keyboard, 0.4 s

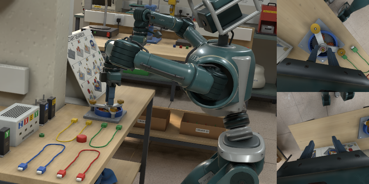R 34 401 2014, 0 100 0, -18 0 -98, 60. L -66 509 1732, 0 100 -1, 31 0 -95, 30. Base. Camera 574, 2 26 97, 100 -9 0

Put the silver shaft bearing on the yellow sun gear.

L> a1 r8
